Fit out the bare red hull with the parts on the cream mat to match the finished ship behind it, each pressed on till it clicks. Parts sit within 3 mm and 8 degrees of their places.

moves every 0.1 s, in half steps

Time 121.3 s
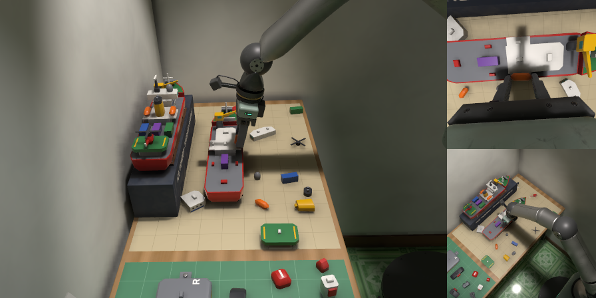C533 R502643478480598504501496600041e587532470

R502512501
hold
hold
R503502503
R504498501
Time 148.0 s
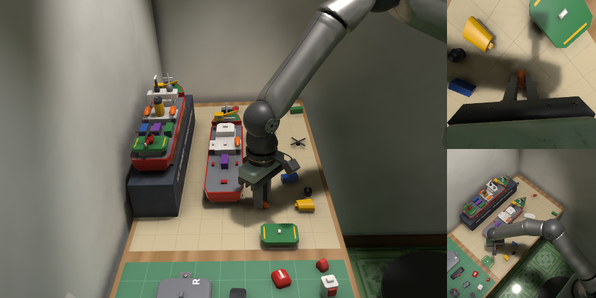C533 R514661433500600499431500428015e577547467

R500500500500500500495
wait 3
R500474500
R499446502
R494426511500504500500
R488418521500510500500
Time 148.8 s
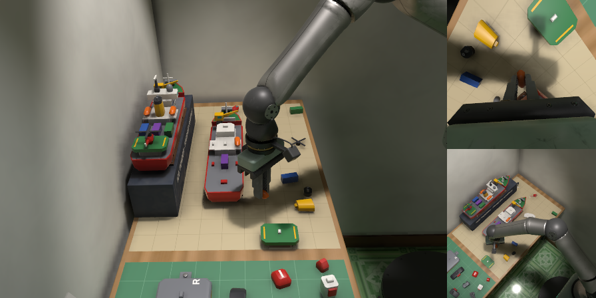C533 R514653433500600499431499428015e580541468

R478418534500518500500
R469428547501526498500
R460454565501536498500
R451474576500542500500
R449488582500542500500
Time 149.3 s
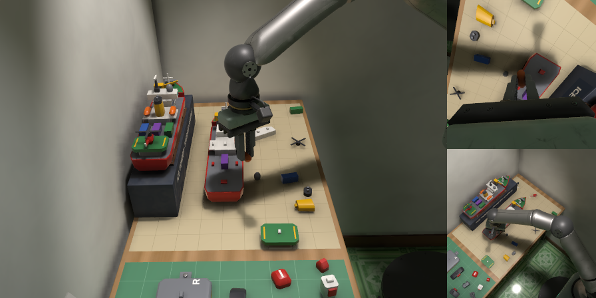C533 R504635449500600499413500451015e583539472

R448498584500544500500
R448502584500546500500
R447502581500544500500
R449502579500542500500
R454508573502540501500
